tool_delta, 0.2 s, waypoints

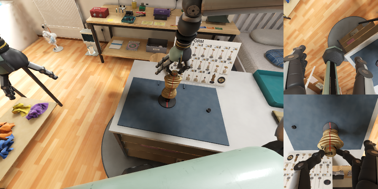R 166 409 466, 2 99 10, -99 1 13, 29, tips 0 -25 145, 23 89 139, 0 22 147, -23 90 139. L -426 347 323, -1 100 1, 82 0 57, 126, tips 0 76 145, 23 -74 147, 0 -74 147, -23 -74 147. Base. Camera 678, 0 79 61, 100 0 0

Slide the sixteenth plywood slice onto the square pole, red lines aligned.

R501500507499501499485t500504499i500500500m500495498r500499501 L500500500500500501500 B500500500
